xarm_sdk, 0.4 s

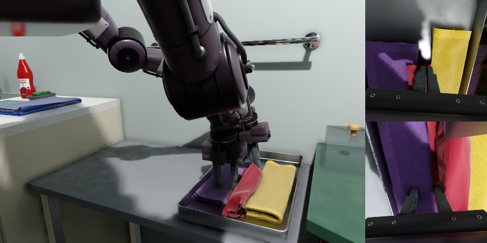R 484 78 752, 8 0 -100, 45 -89 3, 34. L 617 93 770, 15 -17 -97, 44 -87 22, 3. Base. Camera 21 -429 1104, 53 81 -25, 83 -55 -4
right.set_servo_cartesian([483.9, 78.1, 751.9, 178.1, -4.3, 27.0])
right.set_gripper_position(263)
left.set_servo_cartesian([616.5, 92.9, 769.9, 167.4, -3.2, 27.4])
left.set_gripper_position(20)
base.move(0.0, 0.0, 0.0)

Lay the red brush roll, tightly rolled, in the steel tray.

right.set_servo_cartesian([483.4, 77.3, 749.9, 178.5, -4.3, 26.9])
left.set_servo_cartesian([616.7, 93.0, 770.0, 167.4, -3.2, 27.4])
left.set_gripper_position(4)
